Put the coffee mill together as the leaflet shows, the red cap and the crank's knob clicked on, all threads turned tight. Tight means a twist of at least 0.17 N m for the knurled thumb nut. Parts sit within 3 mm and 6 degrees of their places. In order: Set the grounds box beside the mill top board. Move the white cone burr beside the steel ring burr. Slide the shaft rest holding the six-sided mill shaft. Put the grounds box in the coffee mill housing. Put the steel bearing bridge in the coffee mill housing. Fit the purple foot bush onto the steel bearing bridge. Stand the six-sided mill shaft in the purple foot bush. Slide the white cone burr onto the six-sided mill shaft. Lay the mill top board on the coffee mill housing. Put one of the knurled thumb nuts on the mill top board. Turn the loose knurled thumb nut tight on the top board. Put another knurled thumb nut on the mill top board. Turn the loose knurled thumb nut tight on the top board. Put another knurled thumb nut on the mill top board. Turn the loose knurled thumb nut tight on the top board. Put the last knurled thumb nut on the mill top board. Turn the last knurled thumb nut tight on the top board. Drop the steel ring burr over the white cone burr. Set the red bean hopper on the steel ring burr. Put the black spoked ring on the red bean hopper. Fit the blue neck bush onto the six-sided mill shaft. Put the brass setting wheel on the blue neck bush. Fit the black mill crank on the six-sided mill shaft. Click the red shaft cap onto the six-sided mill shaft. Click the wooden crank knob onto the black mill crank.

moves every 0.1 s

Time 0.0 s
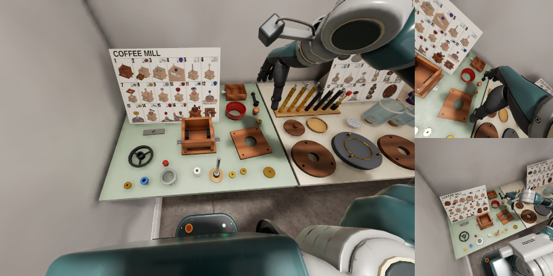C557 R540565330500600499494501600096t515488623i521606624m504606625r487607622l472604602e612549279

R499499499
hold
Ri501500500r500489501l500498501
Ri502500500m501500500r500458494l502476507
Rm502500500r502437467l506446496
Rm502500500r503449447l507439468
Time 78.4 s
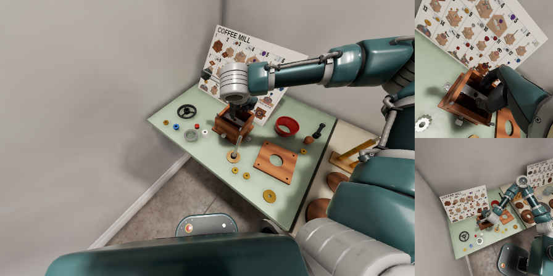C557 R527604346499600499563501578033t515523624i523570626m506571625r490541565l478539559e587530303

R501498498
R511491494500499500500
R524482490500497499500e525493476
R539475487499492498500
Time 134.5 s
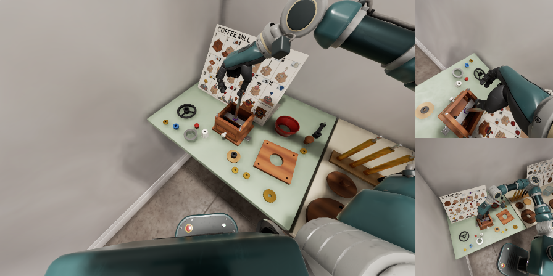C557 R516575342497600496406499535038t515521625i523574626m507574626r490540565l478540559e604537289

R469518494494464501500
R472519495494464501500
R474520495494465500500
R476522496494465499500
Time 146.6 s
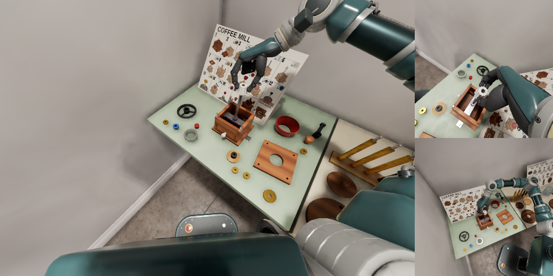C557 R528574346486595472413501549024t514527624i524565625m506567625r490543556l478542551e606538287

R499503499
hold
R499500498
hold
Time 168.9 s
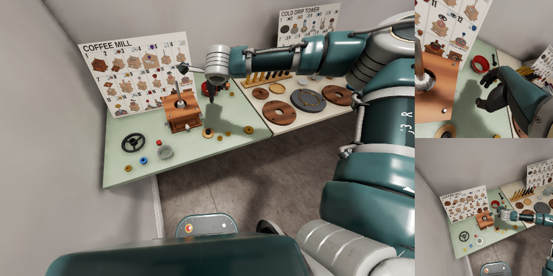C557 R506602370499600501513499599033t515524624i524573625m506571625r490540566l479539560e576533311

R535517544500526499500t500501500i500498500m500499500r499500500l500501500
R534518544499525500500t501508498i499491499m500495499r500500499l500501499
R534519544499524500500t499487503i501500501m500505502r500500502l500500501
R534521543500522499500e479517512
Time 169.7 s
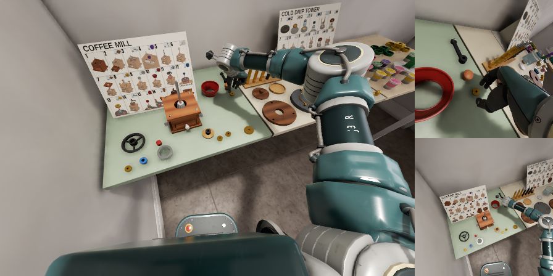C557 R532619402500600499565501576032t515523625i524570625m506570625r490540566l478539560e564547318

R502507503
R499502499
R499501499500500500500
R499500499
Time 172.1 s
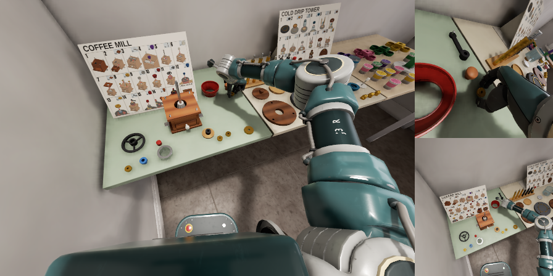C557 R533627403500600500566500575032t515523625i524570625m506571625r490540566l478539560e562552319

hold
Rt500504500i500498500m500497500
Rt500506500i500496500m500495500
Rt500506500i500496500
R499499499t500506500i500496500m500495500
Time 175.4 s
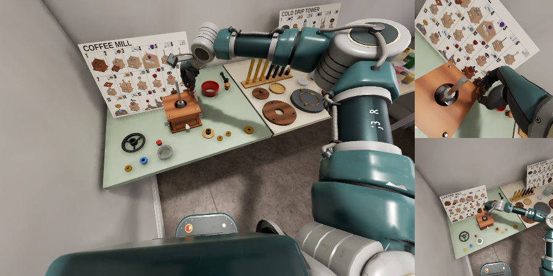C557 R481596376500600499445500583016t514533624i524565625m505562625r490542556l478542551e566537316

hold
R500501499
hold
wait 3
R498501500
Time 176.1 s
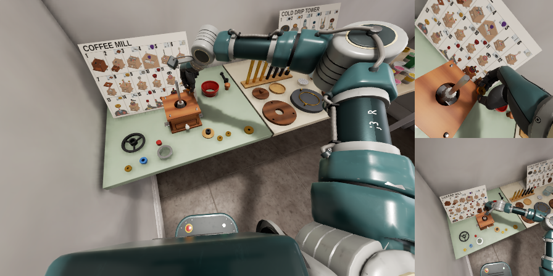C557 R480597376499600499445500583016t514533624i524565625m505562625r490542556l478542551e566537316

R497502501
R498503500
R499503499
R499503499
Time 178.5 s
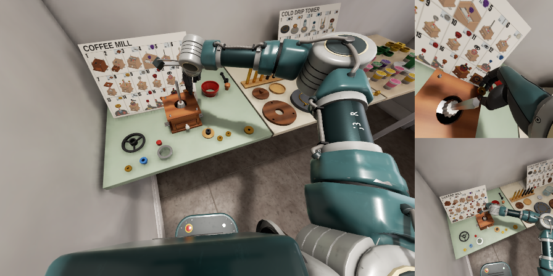C557 R480601377499600500482500598019t513531624i524566625m505563626r490542556l478542550e561542319

Rt500498500i500502500m500502499
Rt500497500i500503500m500503500
Rt501494500i500504500m500505500r500498502l500500503
Ri500503500m501504500r500499506l500499503
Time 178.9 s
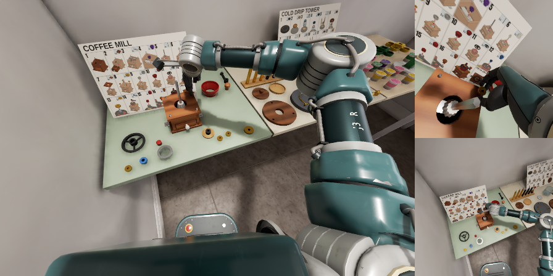C557 R480601377499600499482500598024t513529624i524569625m505566625r490542556l478542551e561542319

Rt502497500i499500500m501502500r500499505l501498506
Ri500498500l500499503
Rr500500502l501498503
Rr500500502l501499503
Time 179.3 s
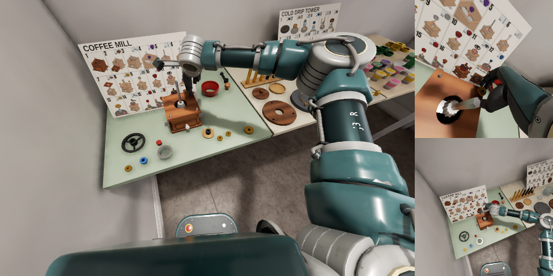C557 R480601377499600499482500598029t515525624i524569625m506569625r490540562l478540556e561542319

R499500500500495499500r500500502
R498500500500488499500r500500502
R501501506500487499500r500500502l500500501
R507500513500493500500r500500502l500500501
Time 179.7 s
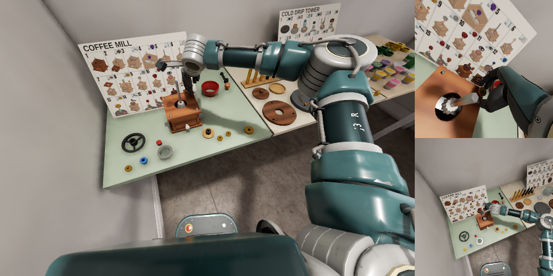C557 R480601378500600499470501595029t515525624i524569625m506569625r490540564l479539559e562543319

R499499510
R481499498
R475500484
R484500473t505505500e497494500
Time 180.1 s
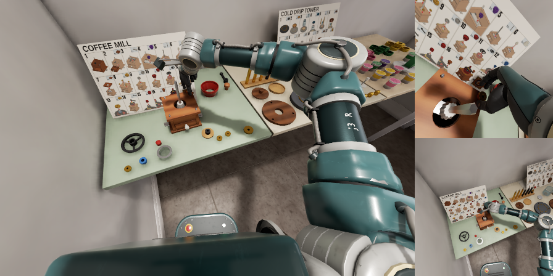C557 R476601378500600499468501595033t513521625i524569625m506569625r490540566l479539559e558544320

R509499481t503505500e516495495
R534499498t501501500e530500491
R532500515
R511501522m499493498
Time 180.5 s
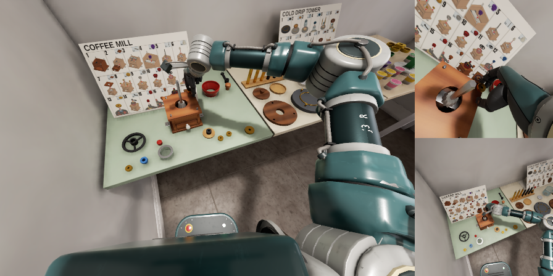C557 R484601376499600500468500595032t515525625i525573626m506570626r490540566l479539559e567543317

R485500515i499495499
R468499501
R472499485
R485499474e498495500
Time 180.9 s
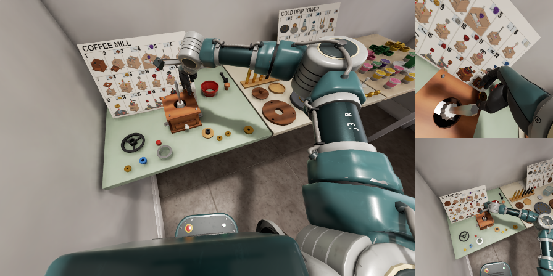C557 R475601378500600499468501595032t513521625i524568625m506568625r490540566l479539559e558544320

R511500481t503504499e516494495
R534500498t500501499
R532500515m500499500
R511501523t499500500m499492498
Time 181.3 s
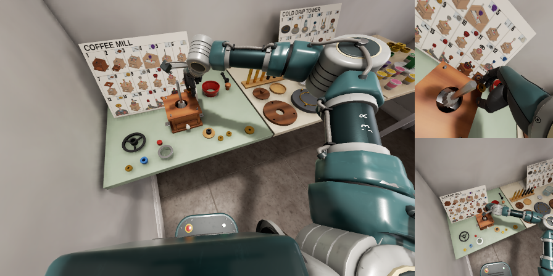C557 R483601376500600500468500595032t515525624i525573626m507570625r490540566l479539559e567543317

R486500516m500498500
R469500501
R472499484
R485499473t506505500e498495500
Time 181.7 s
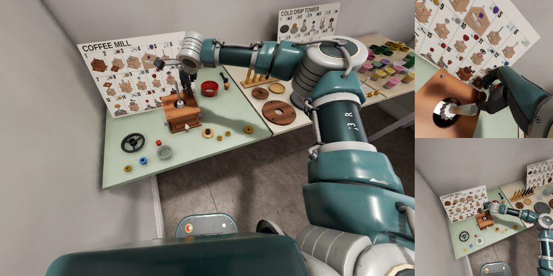C557 R475601378500600499468501595032t512521624i524569625m507568625r490540566l479539559e558544320

R510500482t504505500e516495495
R534500499t501501500e530499491
R532500515
R512501523
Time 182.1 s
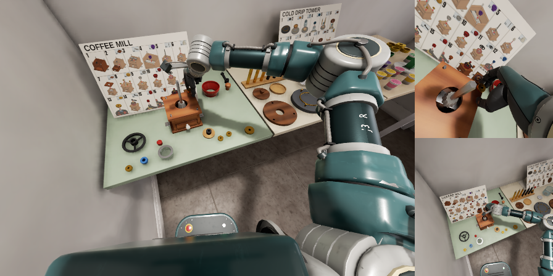C557 R483601376499600500468500595031t515525624i525573626m507570626r490540566l479539559e566543317

R486501516
R468500501
R472499484
R485499473t506505500e497494500
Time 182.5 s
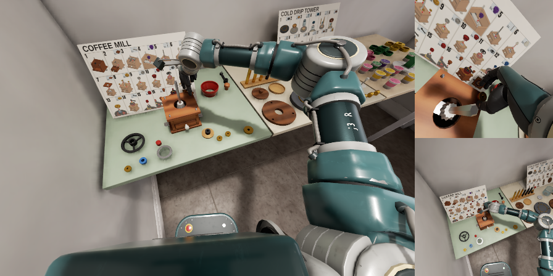C557 R475601378500600499468501595033t512521624i524569625m507569626r490540566l479539559e558544320

R510499481t504505500
R534499499t501501500
R532500516
R512501523m498493498
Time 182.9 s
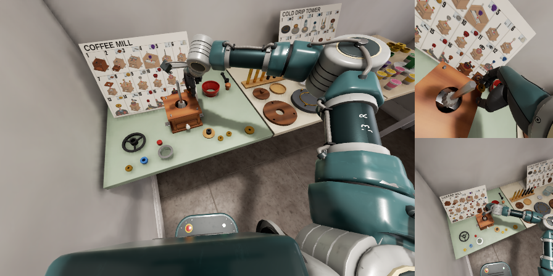C557 R483601376500600499468500595031t516525624i525573626m507570626r490540566l479539559e566543317

R485500515
R468499501
R472500485e482495504
R485500474m501500500e497494500
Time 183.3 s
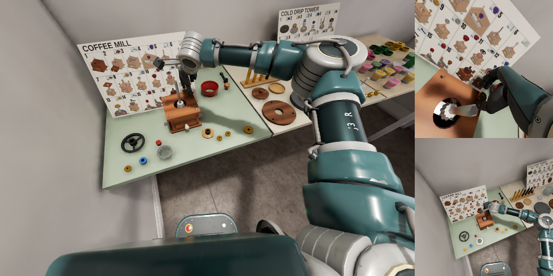C557 R475601378500600499468501595033t513521625i524569625m506568625r490540566l479539559e558543320

R511499481t503505500
R534499498t501502500
R532500515
R511501523m498493498
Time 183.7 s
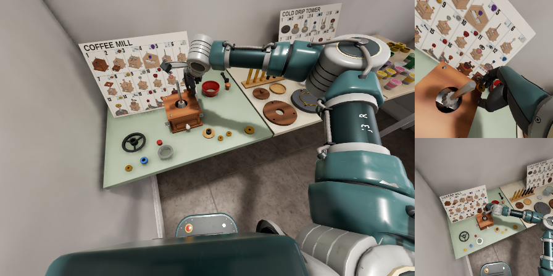C557 R483601376499600500468500595031t515525624i525573626m507570626r490540566l479539559e566543317

R495501519t500499500
R491499509
R497499501m500501500
R500499499500500500500
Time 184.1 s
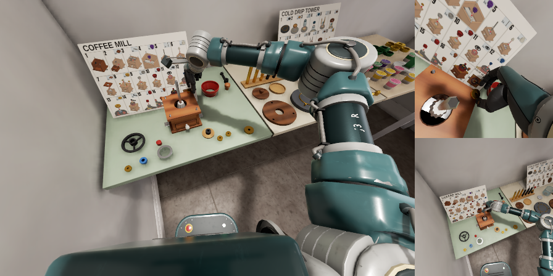C557 R482601381500600499468501595029t515524625i524569625m506568625r490540566l479539559e563544318

Rt500501500
hold
R489500495
R476499490e481497505
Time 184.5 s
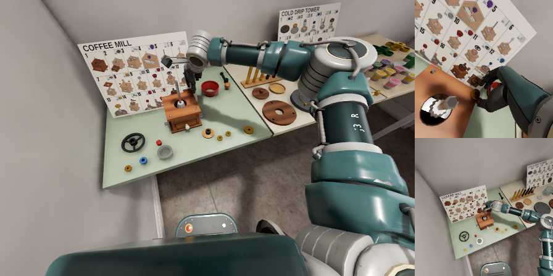C557 R481601381500600499468501595030t513524624i524569625m506569625r490540566l479539559e562544319

R474499482e485494503
R484499473t507504500
R509500481t505505499
R534500499t501501500
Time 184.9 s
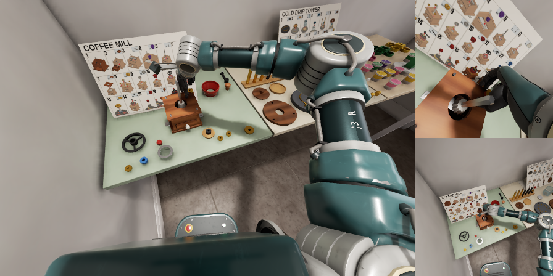C557 R475601374500600499468501595029t515524625i524569625m506569625r490540566l479539559e561542319

R532500516
R511501523m499493499
R485500515
R468499501m500499500e471498508
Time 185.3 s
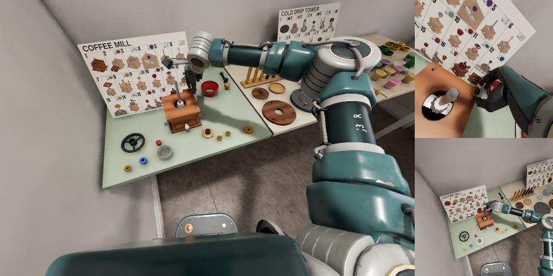C557 R483601380499600499468501595029t515525625i524569625m506569625r490540566l479539559e562544319

R473499485
R486499474
R511500481t504505499
R534499498t501502499
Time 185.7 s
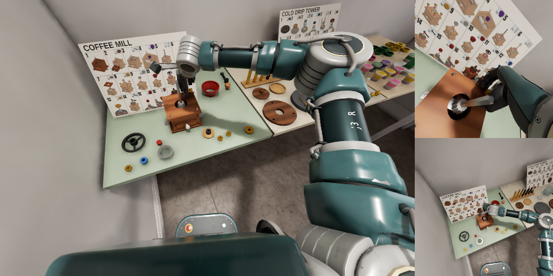C557 R477601373500600499468501595030t515525625i524569625m506570626r490540566l479539559e562542319

R532500515
R511501523t499499500m499493498e497501501
R485500516
R468499501
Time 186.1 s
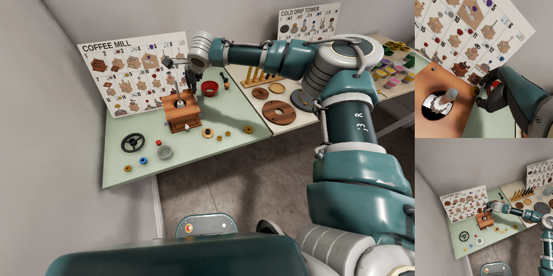C557 R481601381499600499468501595029t515525624i524569625m506568625r490540566l479539559e562542318

R472500484m500501500
R485500473t507505500
R510499481t505505500
R534499499t501502500e528499492
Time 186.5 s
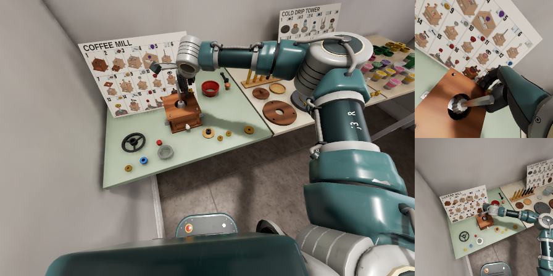C557 R476601373500600499468501595030t515524624i524569625m506571625r490540566l479539559e561542319

R532500516m500498500
R511501523t499500500m499493499
R485501515m500498500
R468500501
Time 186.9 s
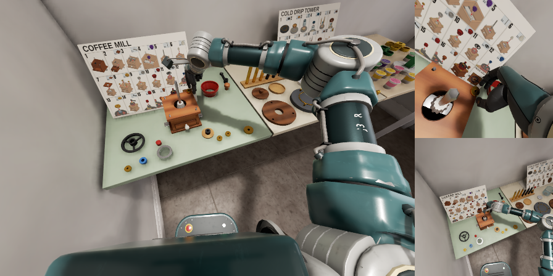C557 R481601380500600498468501595029t515525624i524569625m506569625r490540566l479539559e562543318

R473499485
R485499473t507505500e498496500
R510499481t504505500e516495495
R534499499t501501500e530499491
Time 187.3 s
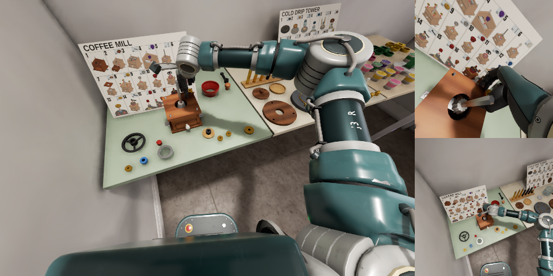C557 R476601373500600499468501595030t515525624i524569625m506570626r490540566l479539559e561542319

R532500516e521503494
R511501523m499493498e498504501
R485501515m500498500
R469500500
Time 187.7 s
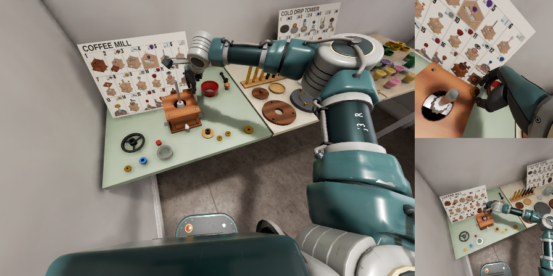C557 R481601380499600498468501595029t515525624i524569625m506568625r490540566l479539559e562542318

R473499485
R485499474t506505500
R510499481t503505499
R534499498t501502500e530498491
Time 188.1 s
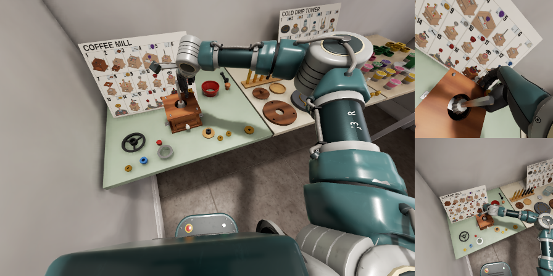C557 R476601373500600499468501595030t515525624i524569625m507570626r490540566l479539559e561542319

R532500515m500499499
R511501523t500499500
R485500516
R469500501
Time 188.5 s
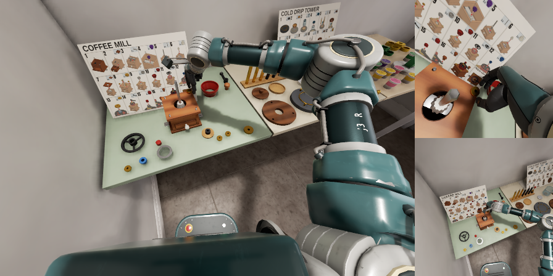C557 R481601380499600498468501595029t515525624i524569625m507569625r490540566l479539559e562543318

R473500485
R485499474t506506500e498496500
R510499481e516494495
R534499498
